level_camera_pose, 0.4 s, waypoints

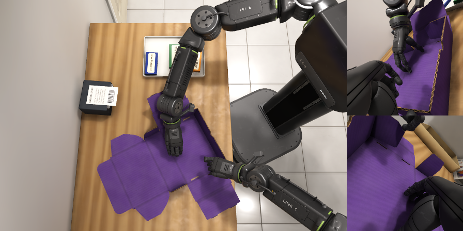R 12 1042 176, -1 100 -3, 15 -2 -99, 78, tips 12 -6 105, 18 84 105, 3 84 105, -10 85 102, -24 85 88. L 149 986 84, -15 99 6, 93 16 -33, 30, tips 12 -10 91, 13 -68 91, 5 -37 63, -9 -33 56, -18 -33 50. Base. Camera 1056, 0 96 26, 100 0 0
R503760294499600497515498401078t500500500i500500500m500500500r500500500l500500500 L537746271485599506593516467030t500500500i500500500m500500500r500500500l500500500 B500500500

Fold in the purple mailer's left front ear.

R503763294500600500515500401077t500503500i500501500m499503502r500499500 L535748285489599509577514438029t501499500m500501500
